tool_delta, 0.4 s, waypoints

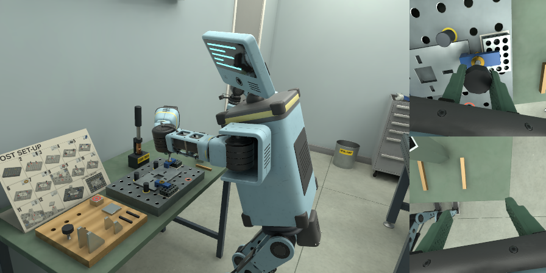R 176 512 1613, -13 99 4, 31 0 95, 81. L -144 610 1370, 1 100 -1, 78 0 62, 34. Base. Camera 719, 2 35 94, 100 -6 0

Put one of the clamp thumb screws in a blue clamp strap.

R500500500 L500500509500500500490 B500500500
